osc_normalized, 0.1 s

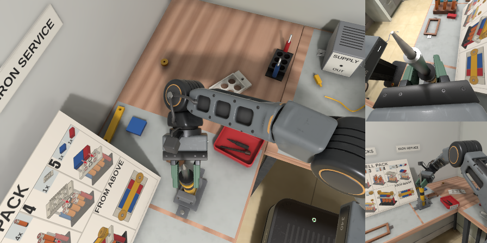R 573 12 175, -28 84 -47, 95 31 -1, 34. Camera 480 141 828, 21 -36 -91, -94 -34 -8

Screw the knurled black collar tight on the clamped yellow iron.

[0.008, 0.001, 0.000, 0.000, -0.002, -0.202, 0.41]
